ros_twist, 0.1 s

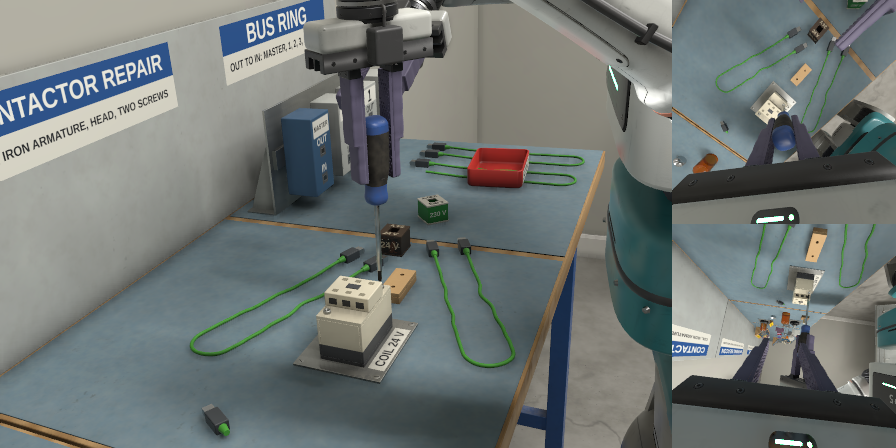R 431 -145 259, 17 89 -43, -98 19 0, 55. L 392 -1 216, 0 0 -100, -75 -66 0, 29. Base. Camera 218 734 478, 27 -88 -40, -96 -26 -7

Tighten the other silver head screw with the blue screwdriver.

right_twist: {linear: {x: 0.000, y: 0.000, z: 0.000}, angular: {x: 0.00, y: 0.00, z: 0.00}}
right_gripper: {position: 0.055}
left_twist: {linear: {x: -0.004, y: -0.009, z: -0.001}, angular: {x: 0.01, y: -0.02, z: 2.17}}
left_gripper: {position: 0.000}
cmd_vel: {linear: {x: 0.000, y: 0.000}, angular: {z: 0.00}}
